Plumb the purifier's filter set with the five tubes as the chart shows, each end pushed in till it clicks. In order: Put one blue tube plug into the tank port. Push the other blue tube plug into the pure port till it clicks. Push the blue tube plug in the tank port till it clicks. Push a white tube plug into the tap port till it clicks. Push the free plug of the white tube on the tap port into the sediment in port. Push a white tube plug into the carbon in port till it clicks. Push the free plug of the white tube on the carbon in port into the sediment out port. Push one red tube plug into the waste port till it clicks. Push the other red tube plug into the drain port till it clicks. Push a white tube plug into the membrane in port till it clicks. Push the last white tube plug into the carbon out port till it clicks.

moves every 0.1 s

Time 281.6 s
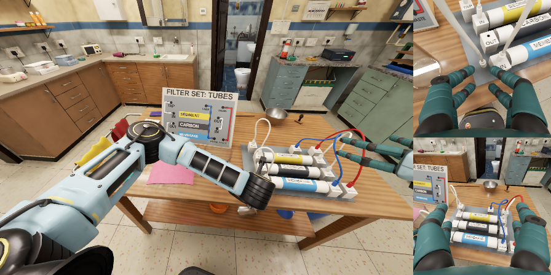C541 R604558316494537593600500507112t518433631i519566631m481566631r481434631e594606235 L545615325528577557590500455024t518520631i519480631m481480631r481520631e459558318 E517541

hold
hold
L499508503501500499500
L501516507
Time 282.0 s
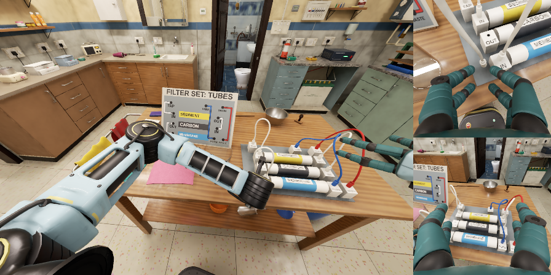C541 R604558316494537593600500507112t518433631i519566631m481566631r481434631e594606235 L545616325528577557589500455024t518520631i519480631m481480631r481520631e458559318 E517541

L502522511501500499500
L503522512
L502517511501500499500
L502511509
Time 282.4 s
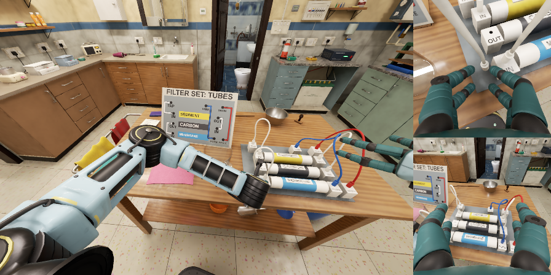C541 R604558316494537593600500507112t518434631i519566631m481566631r481434631e594606235 L546623329529576558589500455024t518520631i519480631m481480631r481520631e459562318 E517541

L501507509
L501505508
L500503506
hold
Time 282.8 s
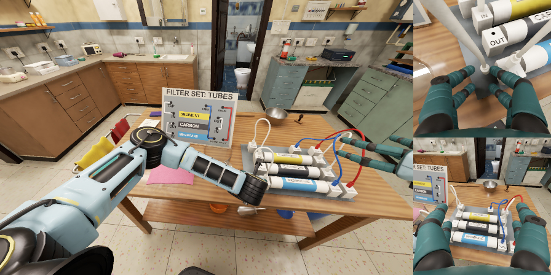C541 R604558316494537593600500507112t518433631i519566631m481566631r481434631e594606235 L547625332529576558589500455024t518520631i519480631m481480631r481520631e459563317 E517541

hold
hold
hold
L499499501
L499499502
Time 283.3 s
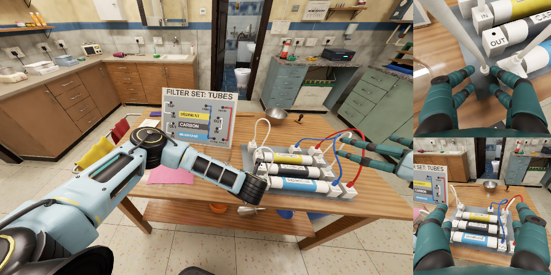C541 R604558316494537593600500507112t518434631i519566631m481566631r481434631e594606235 L547625332529576558589500455024t518520631i519480631m481480631r481520631e459563317 E517541

hold
hold
hold
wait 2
L498500498
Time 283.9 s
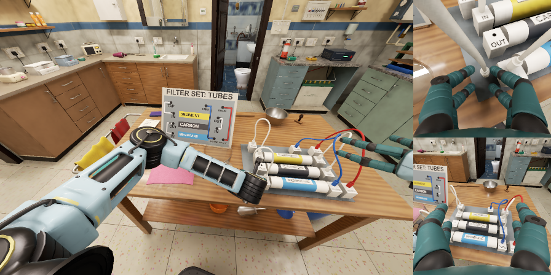C541 R604558316494537593600500507112t518434631i519566631m481566631r481434631e594606235 L547625333529576558589500455024t518520631i519480631m481480631r481520631e459563317 E517541

L497500496
hold
hold
hold
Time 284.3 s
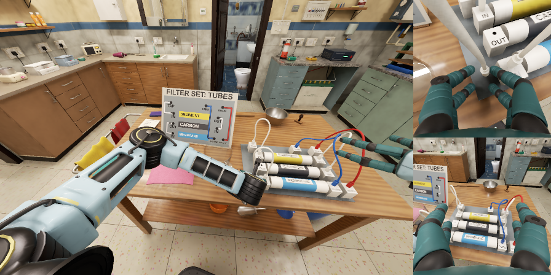C541 R604558316494537593600500507112t518433631i519566631m481566631r481434631e594606235 L546625332529576558589500455024t518520631i519480631m481480631r481520631e459563318 E517541

hold
L499499499
L499499498
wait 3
Lt500496500i500505500m500505500r500496500
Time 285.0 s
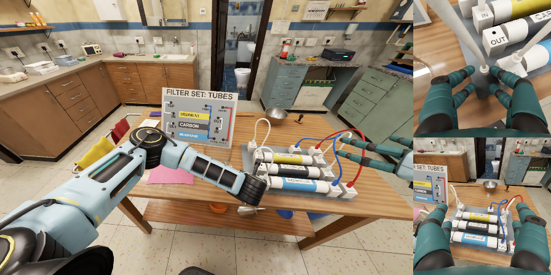C541 R604558316494537593600500507112t518433631i519566631m481566631r481434631e594606235 L546625332529576558589500455024t518520631i519480631m481480631r481520631e459563317 E517541

hold
Lt500496500i500505500m500505500r500496500
Lt500496500i500505500m500505500r500496500
Lt500496500i500505500m500505500r500496500
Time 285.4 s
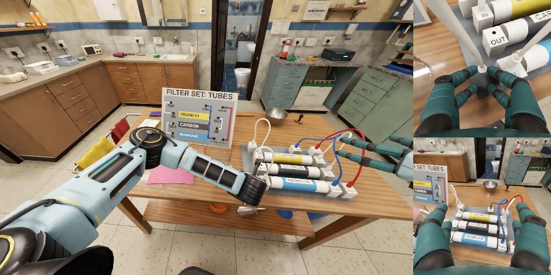C541 R604558316494537593600500507112t518433631i519566631m481566631r481434631e594606235 L546625332529576558589500455014t518515631i519485631m481485631r481515631e459563317 E517541

Lt500496500i500505500m500505500r500496500
Lt500501500i500499500m500505500r500496500
Lm500505500r500496500
Li500500499m500505500r500496500
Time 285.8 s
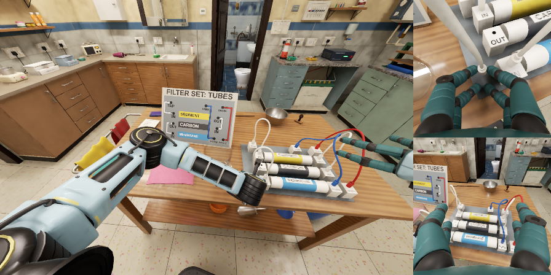C541 R604558316494537593600500507112t518433631i519566631m481566631r481434631e594606235 L546625332529576558589500455014t518515631i519485632m481491631r481511631e459563317 E517541

Lm500505500r500496500
Lr500496500
Lr500495500
Lt500490496i500515494m500515492r500486493
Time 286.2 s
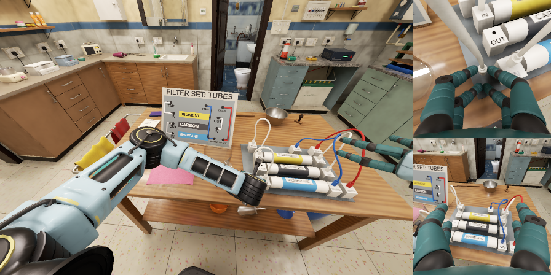C541 R604558316494537593600500507112t518433631i519566631m481566631r481434631e594606235 L546625332529576558589500455014t518516631i519486631m481494632r481508631e459563317 E517541

Lt500480491i500530484m500529481r500472482
Lt500473485i500538474m500538469r500464471
hold
hold
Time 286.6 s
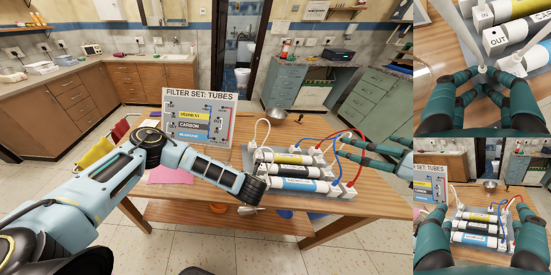C541 R604558316494537593600500507112t518433631i519566631m481566631r481434631e594606235 L546625332529576558589500455008t518513630i519489630m481496631r481505630e459563317 E517541

L499485501499500500500
L499470504498501501500i500537474
L501459512498505501500
L504458521499510501500
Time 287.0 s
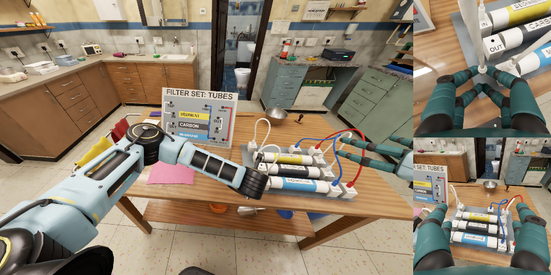C541 R604558316494537593600500507112t518434631i519566631m481566631r481434631e594606235 L546618333530577557589500454008t518513630i519489630m481496631r481505630e457559318 E517541

L508464529499519500500
L512472533500528500500
L516483532500535499500
L520494528500537499500
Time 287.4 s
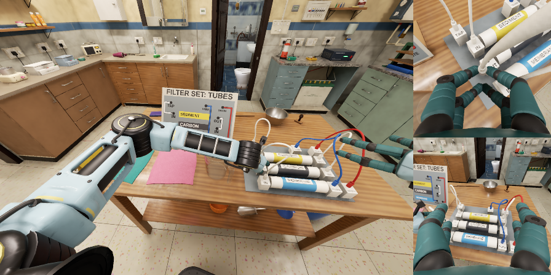C541 R604558316494537593600500507112t518433631i519566631m481566631r481434631e594606235 L551609343543578546573500432008t518513630i519489630m481496631r481505630e451553320 E517541

L524502522500534499500
L525507516500528499500
L519507509500519499500
hold
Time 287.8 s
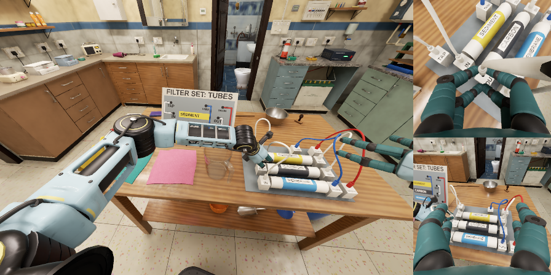C541 R604558316494537593600500507112t518433631i519566631m481566631r481434631e594606235 L559610349555578528546500411008t518513630i519489630m481496631r481505630e454554319 E517541

hold
hold
hold
hold
hold
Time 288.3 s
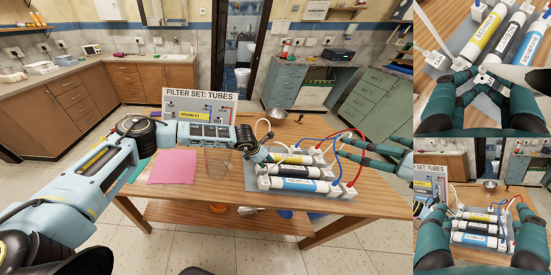C541 R604558316494537593600500507112t518434631i519566631m481566631r481434631e594606235 L560611349557578527543500410008t518513630i519489630m481496631r481505630e454555319 E517541

Lt501477489i500537473m500525483r500477485
L499499499m500493499r500489494
Lr500485492
Lm500492499
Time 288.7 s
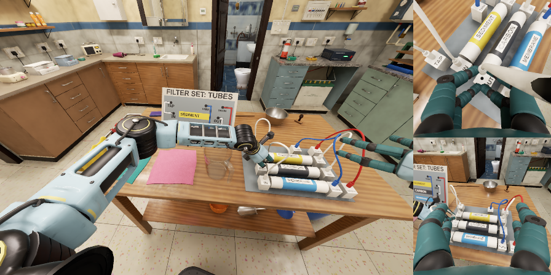C541 R604558316494537593600500507112t518433631i519566631m481566631r481434631e594606235 L560611349557578527543500410008t519513630i519489630m481489631r481501628e454555319 E517541

Lt500476488i500536474m500490500r500486491
Lm500490500r500489492
Lm500489500r500491493
Lm500489500r500494494
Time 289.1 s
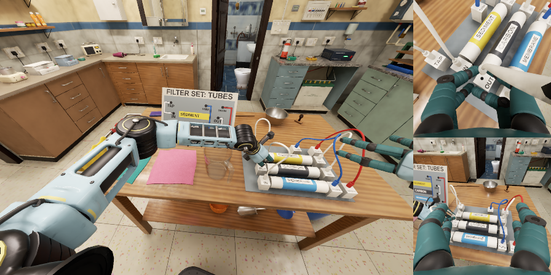C541 R604558316494537593600500507112t518433631i519566631m481566631r481434631e594606235 L560611349557578527543500410008t519513630i519489630m481476631r481488620e454555319 E517541

Lm500488500r500496494
hold
hold
hold
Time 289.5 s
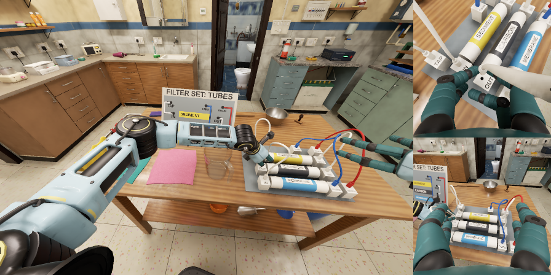C541 R604558316494537593600500507112t518433631i519566631m481566631r481434631e594606235 L560611349557578527543500410008t519513630i519489630m481465631r481484614e454555319 E517541

hold
hold
hold
hold
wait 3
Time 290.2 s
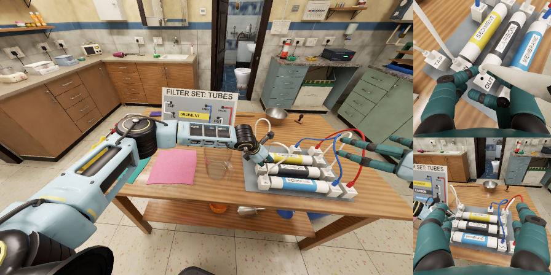C541 R604558316494537593600500507112t518433631i519566631m481566631r481434631e594606235 L560611349557578527543500410008t519513630i519489630m481464631r481484614e454555319 E517541

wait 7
L498501499
L497503499
L496505498499500501500
L496505498
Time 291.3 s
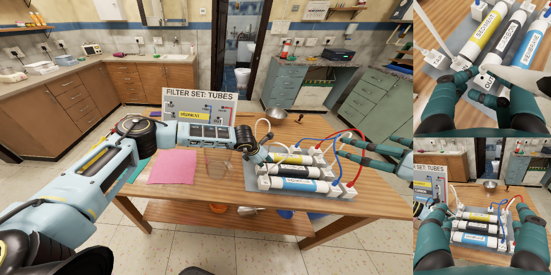C541 R604558316494537593600500507112t518433631i519566631m481566631r481434631e594606235 L559612349557578526543499410008t519513630i519489630m481464631r481484614e454556319 E517541

L496505498499500502500
L496506499
L496506499499500502500
L496506498
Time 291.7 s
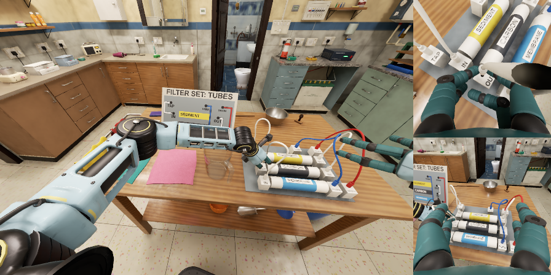C541 R604558316494537593600500507112t518433631i519566631m481566631r481434631e594606235 L558614348555579526543499410008t519513630i519489630m481464631r481484614e454556319 E517541

L496506498499500501500
L497506498
L498507499
L498507499
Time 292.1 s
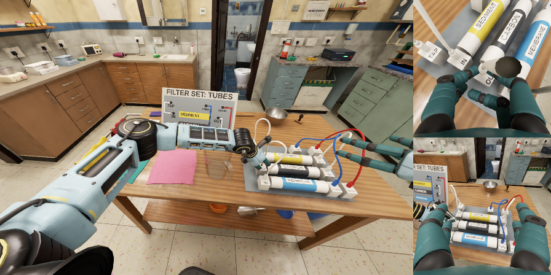C541 R604558316494537593600500507112t518433631i519566631m481566631r481434631e594606235 L558616348554580525543499410008t519513630i519489630m481464631r481484614e454557319 E517541

L499507499
L499507499
L499507499
L499506499
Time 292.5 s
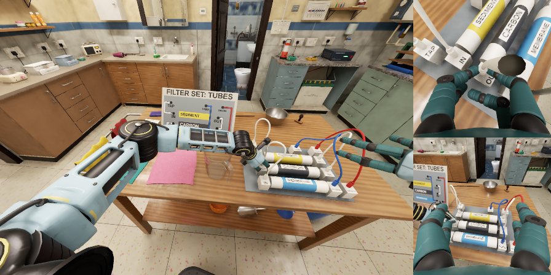C541 R604558316494537593600500507112t518434631i519566631m481566631r481434631e594606235 L558619348554580525543499410008t519513630i519489630m481464631r481484614e454558319 E517541

L499507500
L499508500
L500509500
L499509499
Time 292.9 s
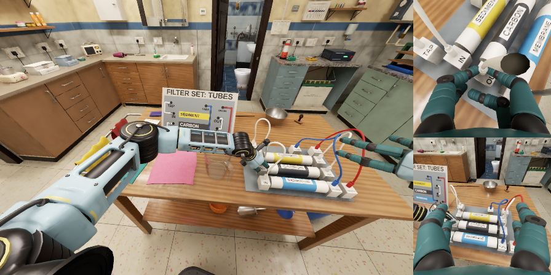C541 R604558316494537593600500507112t518434631i519566631m481566631r481434631e594606235 L558620349555580525543499410008t519513630i519490630m481464631r481484614e455559319 E517541

L499510499
L499511500
L499512500
L500512500
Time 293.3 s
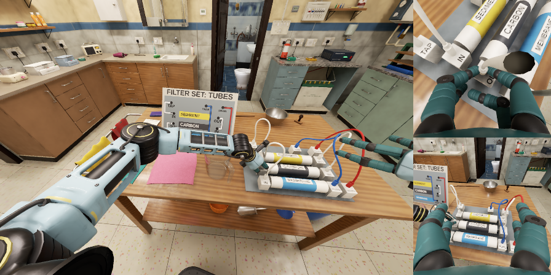C541 R604558316494537593600500507112t518434631i519566631m481566631r481434631e594607236 L558621349555579525543499410008t519513630i519490630m481464631r481484614e455560319 E517541

L499512499
L499514499
L499500500
L499499500499500502500
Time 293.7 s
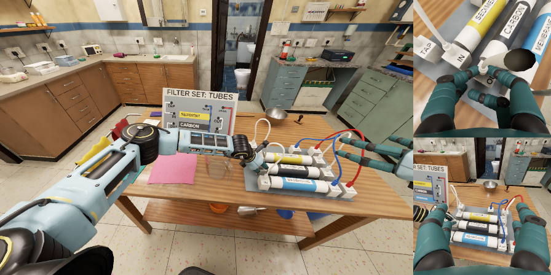C541 R605558316494537593600500507112t518433631i519566631m481566631r481434631e594607236 L558622349556579526543499410008t520513630i519490630m481464631r481484614e455561320 E517541

hold
hold
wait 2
L499503499500500501500
L499505499
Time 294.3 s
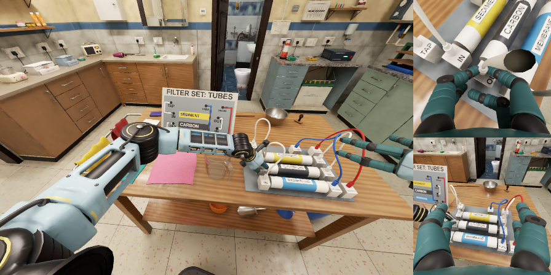C541 R604558316494537593600500507112t518433631i519566631m481566631r481434631e594606235 L558621348555580525543499410008t519514630i519490630m481464631r481484614e455560319 E517541

L499506499
L499505499
L499501499
L499497499
L499496499
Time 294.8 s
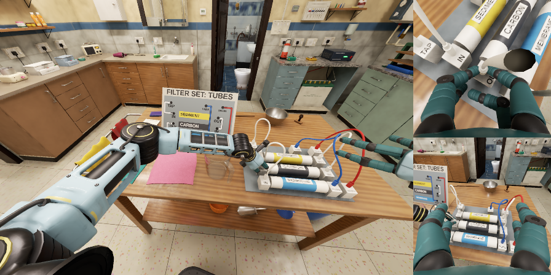C541 R604558316494537593600500507112t518434631i519566631m481566631r481434631e594606235 L558621348555580525543499410008t519514630i519490630m481464631r481484614e455560319 E517541

hold
hold
Lt500491496i500519489m500499500r500497495
Lt500515500i500494499
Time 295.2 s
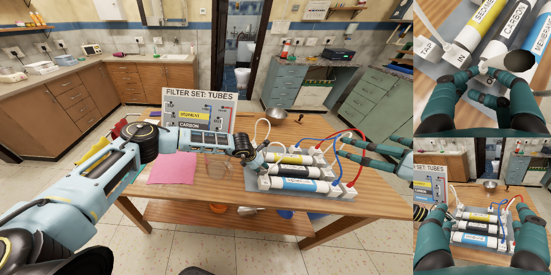C541 R604558316494537593600500507112t518433631i519566631m481566631r481434631e594606235 L558621348554581525543499410008t519514631i519489630m481464631r481483613e455559318 E517541

Lt500514499r500498495
Lt500514498i500494498m500499500r500498495
Lt500504500i500492500r500499495
Lt500498501i500490502r500499495
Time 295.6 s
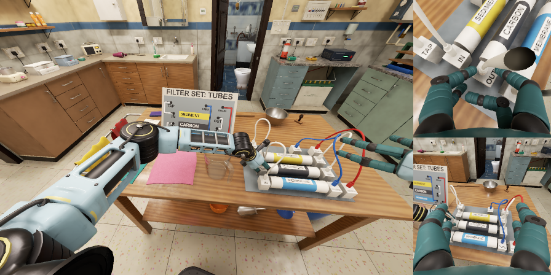C541 R604558316494537593600500507112t518433631i519566631m481566631r481434631e594606235 L558620348554580525543499410029t519529629i519483628m481464631r481480606e455559319 E517541

Lt500496502i500493503r500499495
Lt500496501r500499495
Lr500499494
Lr500499494
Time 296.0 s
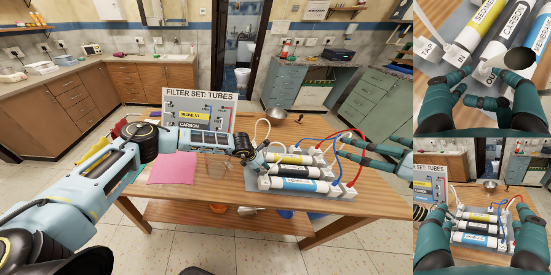C541 R604558316494537593600500507112t518433631i519566631m481566631r481434631e594606235 L558620348554580525543499410032t519524631i519476631m481463631r481479600e455559319 E517541

Lr500499494
Lr500499494
Lr500500494
Lr500500495
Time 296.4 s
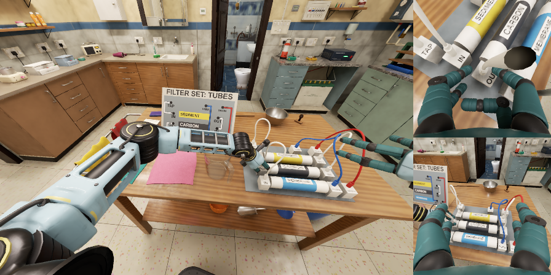C541 R604558316494537593600500507112t518434631i519566631m481566631r481434631e594606235 L558620348554580525543499410032t519524631i519476631m481463631r481478593e455559319 E517541

L495493498t500513500i500488500r500538534
L486481494t500525500i500476500m500488500r500570540
L478467490t500533500i500466500m500476500r500575532
L473456488t500531499i500471500m500474500r500559510
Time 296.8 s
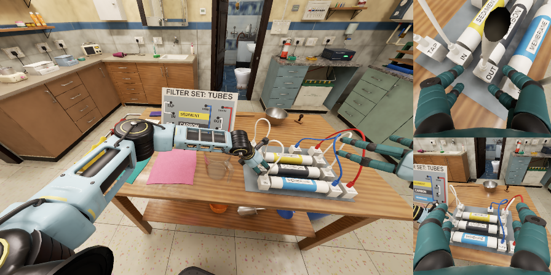C541 R604558316494537593600500507112t518433631i519566631m481566631r481434631e593606235 L554616347554580525543499410076t519547632i519455632m481453632r481531631e450557319 E517541

L471449487t499523498i500479499m500481499
L472445487t499518496r500517498
L473443486t499513495
L473442486499500500500
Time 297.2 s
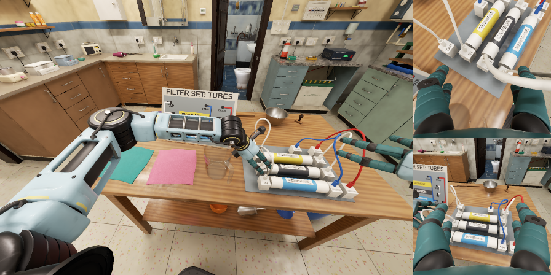C542 R604558316494537593600500507112t518433631i519566631m481566631r481434631e594606235 L546599343554580526543500410112t518570630i519435631m481435631r481564631e440548319 E517541

L470445484499499500500t500505497i500499500
L466450481500496500500t500497501
L462457477500493499500t501492503e466477490
L458462474501491499500t501492503
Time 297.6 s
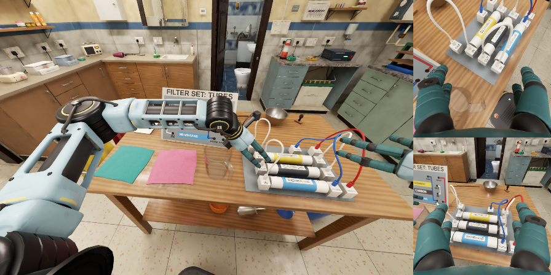C541 R604558316494537593600500507112t518434631i519566631m481566631r481434631e594606235 L535582337554579528547499412112t518571629i519434631m481434631r481566631e429541317 E517541

L455466471501489498500
L454469470502489498500t500498501
L458472471502489498500
L464476475501490499500
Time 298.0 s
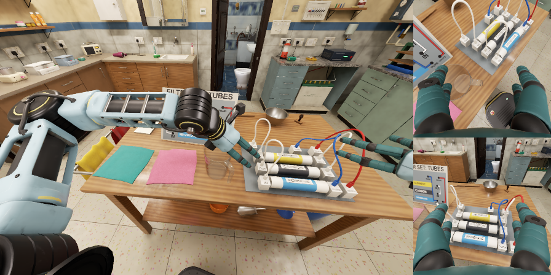C541 R604558316494537593600500507112t518433631i519566631m481566631r481434631e594606235 L521571328552577537557500418112t519566631i519434631m481434631r481566631e416536312 E517541

L474483482500493500500
L485491490500496500500
hold
hold
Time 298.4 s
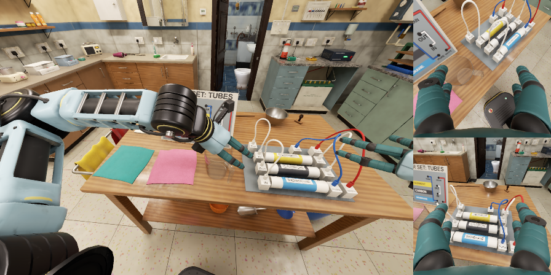C541 R604558316494537593600500507112t518433631i519566631m481566631r481434631e594606235 L515567324551576540562500422112t519566631i519434631m481434631r481566631e411534309 E517541

L499499499
hold
hold
hold
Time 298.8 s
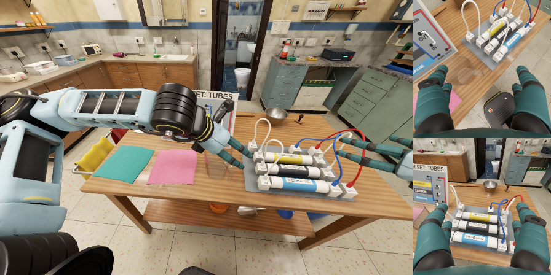C541 R604558316494537593600500507112t518433631i519566631m481566631r481434631e594606235 L515567323550576540562500422112t519566631i519434631m481434631r481566631e411534309 E517541

hold
hold
hold
hold
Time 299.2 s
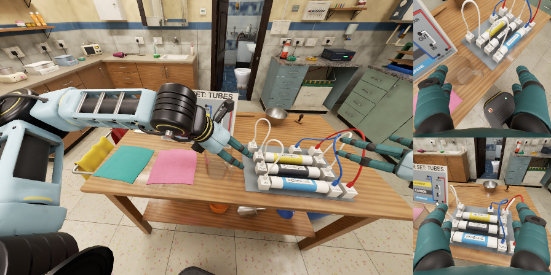C541 R604558316494537593600500507112t518434631i519566631m481566631r481434631e594606235 L515567323550576540562500422112t519566631i519434631m481434631r481566631e411534309 E517541

done
